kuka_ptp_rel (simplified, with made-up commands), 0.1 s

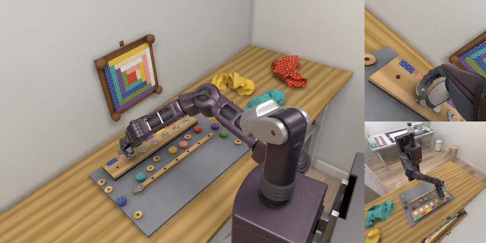R joints 103 24 -125 75 68 -53 82, 655 -136 59, 2 -1 -100, 96 -28 2, 27, tips 12 19 105, 20 59 106, 5 59 105, -9 35 50, -18 34 45. Torso joints 595. Base. Camera -37 399 881, 47 -62 -63, -83 -55 -9

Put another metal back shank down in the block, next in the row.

PTP_REL {A1 -0.47, A2 -0.16, A3 0.00, A4 -0.42, A5 -0.24, A6 0.25, A7 0.07}
GRIP(12.7)
